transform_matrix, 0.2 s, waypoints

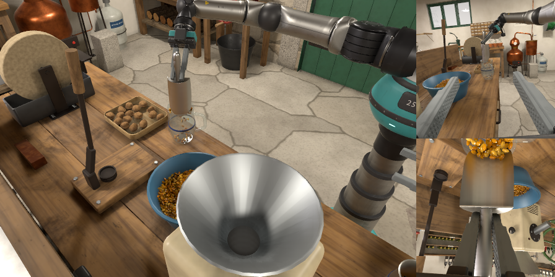R 360 -573 267, 64 41 -65, -54 84 0, 17. L 259 48 240, 13 -99 7, -99 -13 1, 80. Camera 872 42 723, -54 -52 -67, -68 73 -1
right matrix: -0.548 -0.543 0.637 0.360 -0.353 0.840 0.413 -0.573 -0.759 0.002 -0.651 0.267; gripper: 0.017
left matrix: 0.003 -0.991 0.134 0.259 0.070 -0.133 -0.989 0.048 0.998 0.012 0.069 0.240; gripper: 0.080

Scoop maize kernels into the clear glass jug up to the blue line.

right matrix: -0.418 -0.475 0.774 0.336 -0.183 0.879 0.441 -0.593 -0.890 0.042 -0.454 0.270; gripper: 0.000
left matrix: -0.002 -0.991 0.136 0.259 0.072 -0.136 -0.988 0.048 0.997 0.008 0.071 0.241
